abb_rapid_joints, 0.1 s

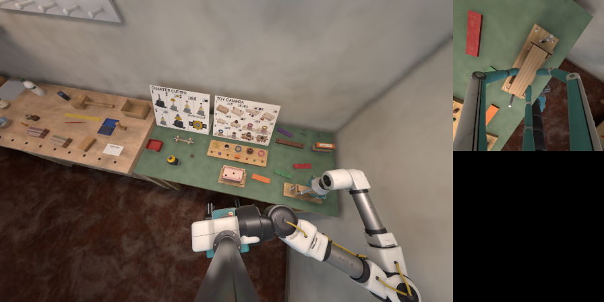R joints 94 133 -89 133 -95 93 20, 143 -504 962, -1 -9 -100, -94 34 -2, 42, tips 0 -30 200, 22 13 199, -23 13 199. Torso joints 363. Base. Head -8 66. Camera 58 -19 1865, 41 -5 -91, -13 -99 -1
MoveAbsJ [94.1,133.1,-89.2,132.9,-94.8,93.3,19.6], vmax, fine, tool0;
g_MoveTo 41.8;
Set_thumb [0.0,-30.4,199.7];
Set_index [22.0,12.8,199.0];
Set_middle [-22.6,12.9,199.4];
Set_torso [362.9];
Set_base [0.0,0.0,0.0];
Set_head [-7.7,65.6];

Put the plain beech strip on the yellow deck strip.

MoveAbsJ [94.0,132.9,-92.7,132.7,-97.1,91.0,19.7], vmax, fine, tool0;
g_MoveTo 26.8;
Set_thumb [0.0,-19.4,197.4];
Set_index [19.1,6.4,197.7];
Set_middle [-20.1,6.3,198.2];
Set_torso [359.4];
Set_base [0.0,-0.1,0.0];
